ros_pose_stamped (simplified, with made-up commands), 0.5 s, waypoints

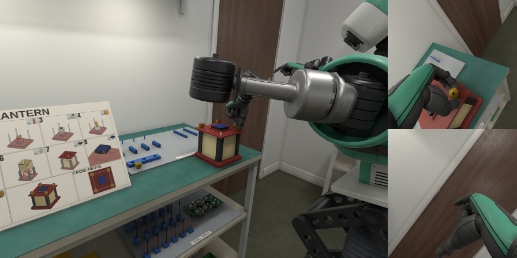R 564 -382 330, 65 0 -76, 76 -1 65, 72, tips 16 -12 123, 15 106 123, 6 44 74, -10 40 66, -21 39 59. L 474 52 155, -1 0 -100, -91 42 1, 17, tips 14 -29 124, 24 -61 125, 6 -61 125, -10 -43 56, -22 -42 51. Base. Camera -97 763 416, 74 -61 -30, -63 -78 4
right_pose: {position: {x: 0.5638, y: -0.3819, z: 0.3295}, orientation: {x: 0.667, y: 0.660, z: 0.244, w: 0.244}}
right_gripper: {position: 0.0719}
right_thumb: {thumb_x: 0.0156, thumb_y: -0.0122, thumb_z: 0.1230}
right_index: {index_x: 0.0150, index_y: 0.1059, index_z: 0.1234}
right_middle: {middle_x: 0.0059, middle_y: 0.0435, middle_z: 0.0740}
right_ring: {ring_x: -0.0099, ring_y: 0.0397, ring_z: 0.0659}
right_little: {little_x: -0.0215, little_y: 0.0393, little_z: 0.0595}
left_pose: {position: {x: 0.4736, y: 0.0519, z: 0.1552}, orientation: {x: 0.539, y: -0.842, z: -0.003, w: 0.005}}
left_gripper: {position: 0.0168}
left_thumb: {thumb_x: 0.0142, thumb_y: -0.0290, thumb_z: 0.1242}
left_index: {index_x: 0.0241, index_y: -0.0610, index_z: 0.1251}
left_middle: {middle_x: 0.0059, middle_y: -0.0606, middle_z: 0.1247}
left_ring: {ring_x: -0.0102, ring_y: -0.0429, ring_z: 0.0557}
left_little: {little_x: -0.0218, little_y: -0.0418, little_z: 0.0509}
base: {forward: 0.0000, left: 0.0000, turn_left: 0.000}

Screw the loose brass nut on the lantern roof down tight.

right_pose: {position: {x: 0.5638, y: -0.3821, z: 0.3298}, orientation: {x: 0.667, y: 0.660, z: 0.244, w: 0.244}}
right_gripper: {position: 0.0710}
right_thumb: {thumb_x: 0.0158, thumb_y: -0.0115, thumb_z: 0.1233}
right_index: {index_x: 0.0155, index_y: 0.1052, index_z: 0.1243}
right_middle: {middle_x: 0.0059, middle_y: 0.0435, middle_z: 0.0739}
right_little: {little_x: -0.0213, little_y: 0.0394, little_z: 0.0594}
left_pose: {position: {x: 0.4742, y: 0.0506, z: 0.1569}, orientation: {x: 0.265, y: -0.964, z: 0.003, w: 0.004}}
left_gripper: {position: 0.0015}
left_thumb: {thumb_x: 0.0173, thumb_y: -0.0553, thumb_z: 0.1145}
left_index: {index_x: 0.0213, index_y: -0.0475, index_z: 0.1201}
left_middle: {middle_x: 0.0055, middle_y: -0.0488, middle_z: 0.1195}
left_ring: {ring_x: -0.0105, ring_y: -0.0436, ring_z: 0.0555}
left_little: {little_x: -0.0214, little_y: -0.0418, little_z: 0.0509}
base: {forward: 0.0001, left: 0.0000, turn_left: 0.000}
